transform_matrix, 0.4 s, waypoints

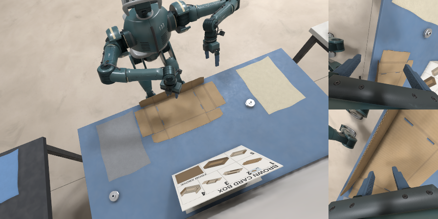R 460 -40 885, 1 0 -100, 72 70 1, 45. L 368 272 920, 39 -2 -92, 92 -3 39, 110. Base. Camera 945 -194 1776, -43 7 -90, 40 91 -11
right matrix: -0.699 0.715 0.010 0.460 0.715 0.699 0.002 -0.040 -0.005 0.009 -1.000 0.885; gripper: 0.045
left matrix: 0.040 0.922 0.385 0.368 0.999 -0.034 -0.022 0.272 -0.007 0.386 -0.923 0.920; gripper: 0.110
base: 0.000 0.000 0.000

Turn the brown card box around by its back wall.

right matrix: -0.513 0.857 0.058 0.440 0.858 0.513 0.017 -0.033 -0.015 0.058 -0.998 0.886
left matrix: 0.038 0.924 0.380 0.366 0.999 -0.033 -0.019 0.282 -0.005 0.380 -0.925 0.921
